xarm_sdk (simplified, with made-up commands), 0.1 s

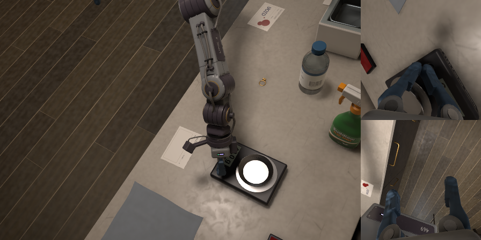R 308 12 330, 2 12 -99, 61 -79 -8, 72. L 546 479 53, 48 23 -85, -67 -52 -52, 0. Base. Camera 793 718 926, -32 -42 -85, -53 82 -21
right.set_servo_cartesian([307.8, 12.5, 329.7, -175.3, -4.8, 37.2])
right.set_gripper_position(850)
left.set_servo_cartesian([545.5, 478.8, 53.4, -148.2, -5.6, -55.6])
left.set_gripper_position(0)
base.move(0.0, 0.0, 0.0)

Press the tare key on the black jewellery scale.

left.set_servo_cartesian([544.9, 479.1, 39.4, -148.2, -5.7, -55.7])
